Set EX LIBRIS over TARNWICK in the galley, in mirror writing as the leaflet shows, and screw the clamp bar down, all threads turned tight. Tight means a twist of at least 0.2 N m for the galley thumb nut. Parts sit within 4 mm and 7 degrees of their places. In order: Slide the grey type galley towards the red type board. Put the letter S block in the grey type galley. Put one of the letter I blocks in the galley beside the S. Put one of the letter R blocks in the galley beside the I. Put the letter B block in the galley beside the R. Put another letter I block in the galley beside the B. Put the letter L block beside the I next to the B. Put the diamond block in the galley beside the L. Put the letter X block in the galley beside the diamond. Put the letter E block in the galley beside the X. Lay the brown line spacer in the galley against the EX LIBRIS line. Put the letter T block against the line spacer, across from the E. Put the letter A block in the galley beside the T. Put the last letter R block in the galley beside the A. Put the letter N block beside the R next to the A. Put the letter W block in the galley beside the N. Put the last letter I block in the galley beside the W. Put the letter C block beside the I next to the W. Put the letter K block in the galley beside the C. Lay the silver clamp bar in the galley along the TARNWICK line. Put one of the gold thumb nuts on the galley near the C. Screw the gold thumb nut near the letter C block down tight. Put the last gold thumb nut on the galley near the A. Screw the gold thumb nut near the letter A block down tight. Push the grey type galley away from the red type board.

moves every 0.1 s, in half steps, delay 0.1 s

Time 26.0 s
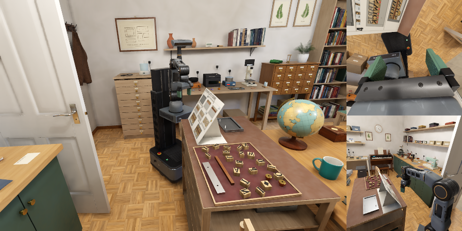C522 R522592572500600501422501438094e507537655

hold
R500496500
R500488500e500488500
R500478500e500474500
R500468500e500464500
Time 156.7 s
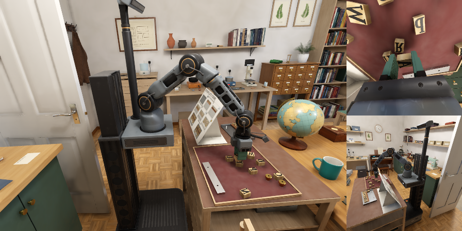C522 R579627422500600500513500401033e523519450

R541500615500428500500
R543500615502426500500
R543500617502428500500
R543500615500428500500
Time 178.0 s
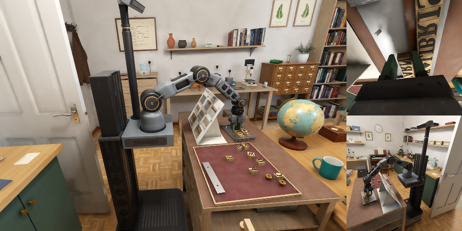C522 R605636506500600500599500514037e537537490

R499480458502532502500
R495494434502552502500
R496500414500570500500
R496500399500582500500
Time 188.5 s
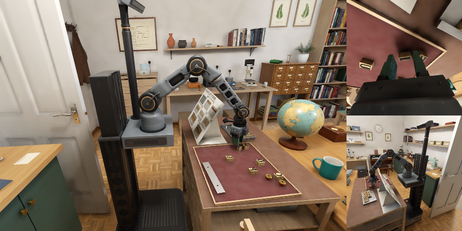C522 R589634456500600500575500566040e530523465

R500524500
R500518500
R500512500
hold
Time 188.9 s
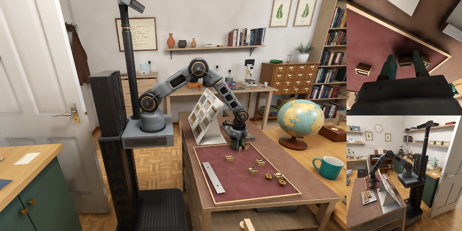C522 R588638456500600500575500566040e532526464

hold
R500500500500500500487
R500500500
hold
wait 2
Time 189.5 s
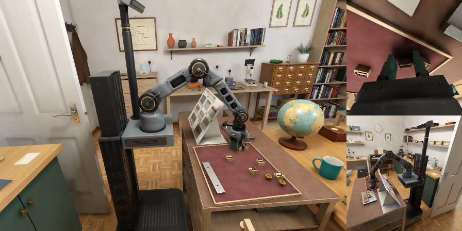C522 R588639456500600500575500566035e532526464

hold
hold
R500500500500500500493
R500500500500500500504
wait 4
R500488500
R500474502
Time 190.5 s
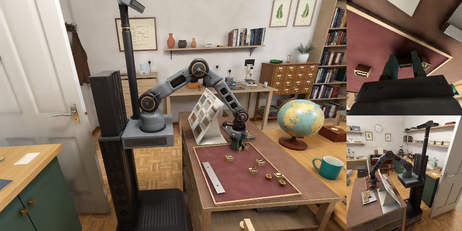C522 R588639456500600500575500566033e532526464

R501456508500502500500
R503448520500506500500
R507460543500510500500
R513478569500516500500
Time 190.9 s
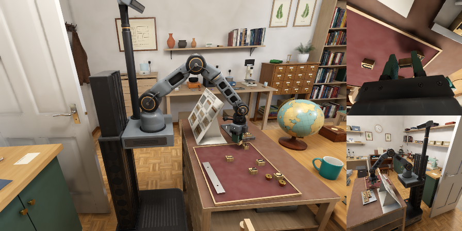C522 R589629459500600500577500563033e528521466

R519492594500522500500
R522498610502528500500
R521500618502530500500
R521500620502528500500
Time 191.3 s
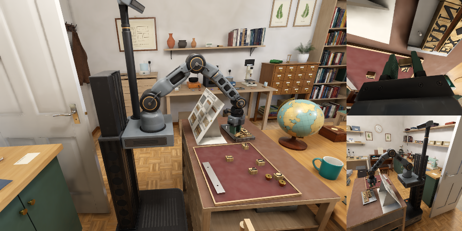C522 R594627485500600500589500546033e530522479

R523500620502528500500
R523500616502530500500
R519500608500528500500
R518502596500522500500
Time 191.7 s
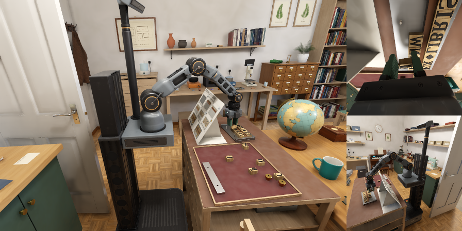C522 R598627510500600499597500525033e532528492

R514508573502518500500
R510516551502514500500
R506530527
R502538512500502500500
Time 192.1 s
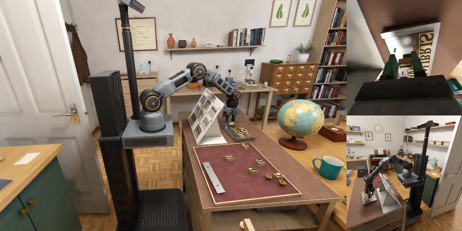C522 R601630522500600500599500515033e533534497

R501532504
R502522500
R505514495
R509510492
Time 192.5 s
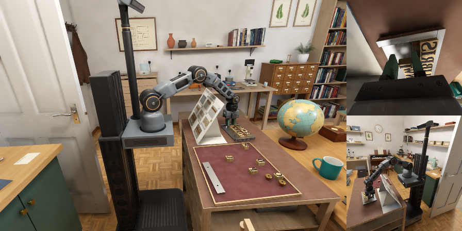C522 R601636523500600500599500515033e535539499

R509508491
R507508491
R505506495
hold
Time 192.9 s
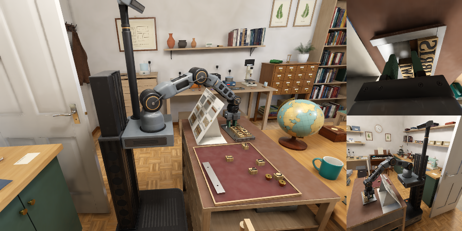C522 R602638521499600500599501515033e536541498

hold
R502502502502500498510
R502502502502500498504
hold
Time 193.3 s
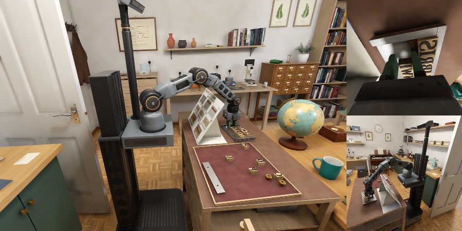C522 R602638521500600500599500514033e536541498

hold
hold
hold
hold
hold
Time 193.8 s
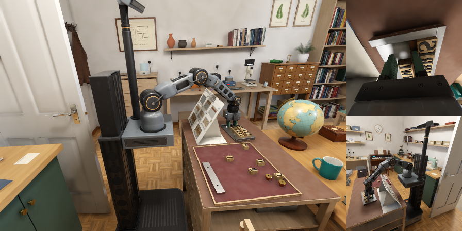C522 R603639522500600500599500515037e536541498

R498486502
R496472503
R498464490498500500503
R501466471496500501500
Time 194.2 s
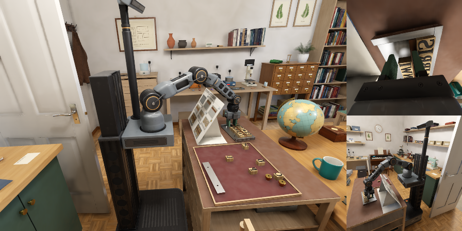C522 R602636522500600500599500515037e535539498

R505480442494500499500
R507494416492500499500
R509498393488500498503
R511498377486500498500
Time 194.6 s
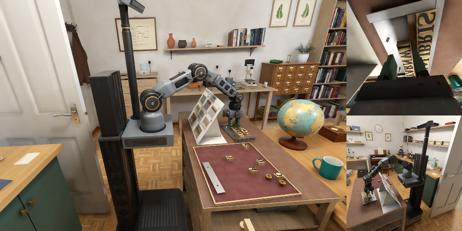C522 R603631510500600496599500515040e535534493

R510500371486502498500
R510500371486502498500
R510500371486500498500
R512498371486500498500
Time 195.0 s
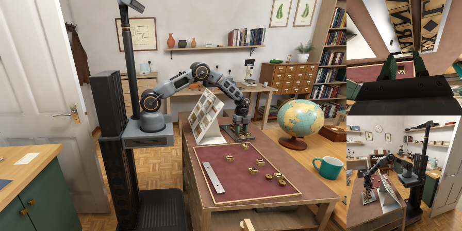C522 R606631478502599484599500514040e536532478

R511498369486502498500
R512498371485500496500
R510500371483500497500
R510500371484502499500
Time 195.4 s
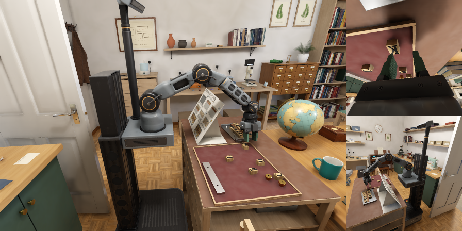C522 R608630449504596474599500514040e537535467

R512500371486502498500
R512500371486500498500
R510498371486500498500
R510498375486500498500
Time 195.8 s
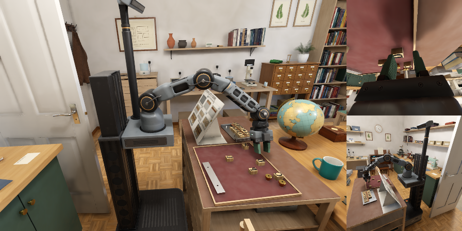C522 R611630421504593464599500513040e538542455

R510498387486500498500
R509500403488500498500
R507500430491500497500
R505500455493500497500
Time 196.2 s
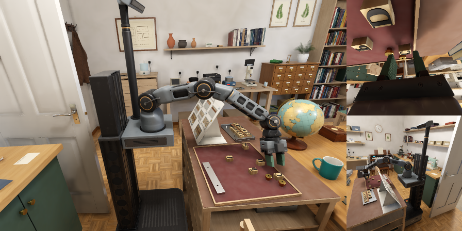C522 R612630399505590456599501513040e538549447

R504502475496500499500
R503504491
hold
R500500500
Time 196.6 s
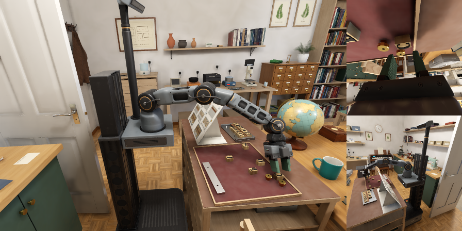C522 R613631392506588454599500513040e538553445

hold
hold
R502510502500498500500
R504522501500496500500
R504528499500496500500
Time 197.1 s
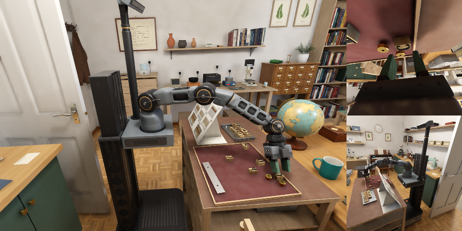C522 R613632392506588454599500514040e538554445

R502526500
R500520500
R500512500
R500504500
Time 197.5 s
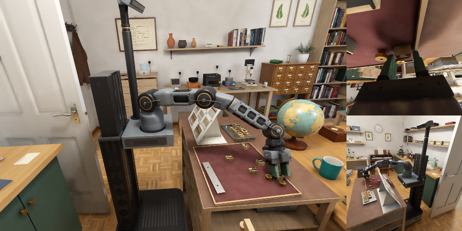C522 R614638392507588454599500515040e539559444

hold
hold
R500500500500500500486
hold
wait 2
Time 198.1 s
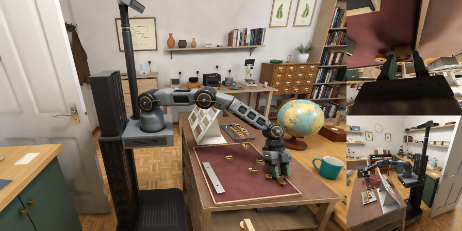C522 R614638392507588454599500515040e539559444

hold
hold
hold
R500500500500500500504
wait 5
R500488500
R500474500
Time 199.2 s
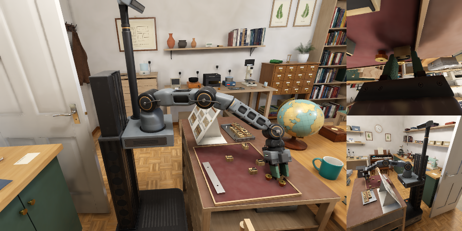C522 R614638392507588454599500515033e539558445

R497458507
R490454516
R479466534
R470486551
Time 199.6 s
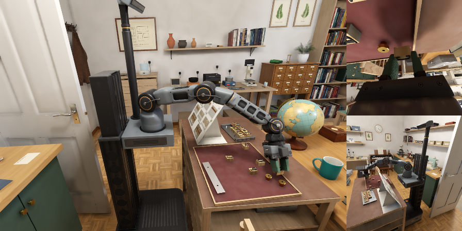C522 R612629395508588453599500515033e537547447

R472502551
R478516538
R487528520
R495536509
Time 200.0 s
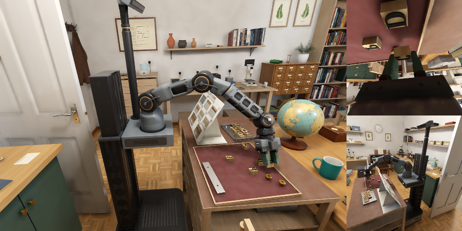C522 R607630404507588453599500515033e536540450

R498534502
R500526500
R498516500
R500508500500500500510
